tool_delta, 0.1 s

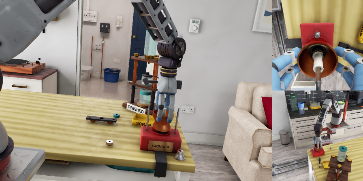R 133 320 869, 1 100 1, 2 -1 100, 67, tips 19 -42 147, 18 42 147, -18 42 147, -18 -41 147. Base. Camera 454, 3 26 96, 100 -10 0

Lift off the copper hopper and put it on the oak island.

R500500499500500500484t500511499i500483498m500485498r500517498 B500500500
